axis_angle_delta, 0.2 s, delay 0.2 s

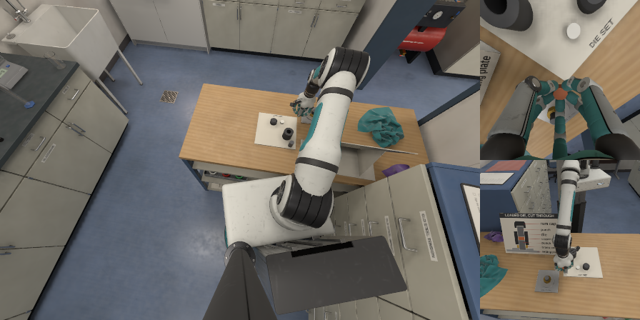R 627 -286 83, 0 1 -100, 81 -58 -1, 20, tips 0 -18 146, 18 -6 147, 11 15 146, -10 14 146, -17 -6 147. Base. Camera 2 176 934, 40 -6 -92, -15 -99 0

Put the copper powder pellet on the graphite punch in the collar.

position: 1.8 -9.2 -0.1; rotation: -0.92 -0.36 -0.16 0.3; gripper: 0.6; thumb: 0.0 0.9 -0.5; index: -1.4 0.5 -0.8; middle: -0.7 -1.1 -0.6; ring: 0.7 -1.0 -0.6; little: 1.3 0.4 -0.7
base: 0.0 0.0 0.0
